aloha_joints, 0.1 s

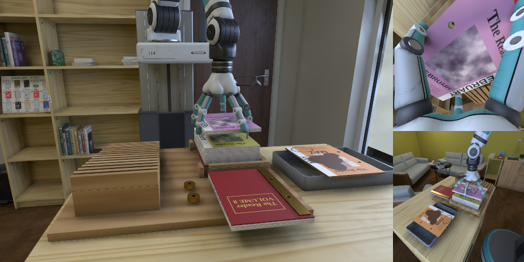R joints -20 41 114 -1 26 109, 500 159 126, -1 -1 -100, 3 -100 1, 158, tips 0 -89 146, 112 -37 129, 50 70 147, -51 70 147, -113 -37 129. Torso joints 867. Base. Camera 1215 16 303, -96 10 -26, 10 99 -1
[-0.349, 0.710, 1.985, -0.017, 0.455, 1.900, 1.00, 0.000, -0.089, 0.146, 0.112, -0.037, 0.129, 0.050, 0.070, 0.147, -0.051, 0.070, 0.147, -0.113, -0.037, 0.129, 0.867, 0.000, 0.000, 0.000]

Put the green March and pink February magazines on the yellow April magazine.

[-0.353, 0.730, 1.968, -0.040, 0.463, 1.926, 0.90, 0.000, -0.032, 0.148, 0.107, -0.034, 0.134, 0.050, 0.030, 0.150, -0.049, 0.027, 0.150, -0.107, -0.035, 0.134, 0.866, 0.000, 0.000, 0.000]
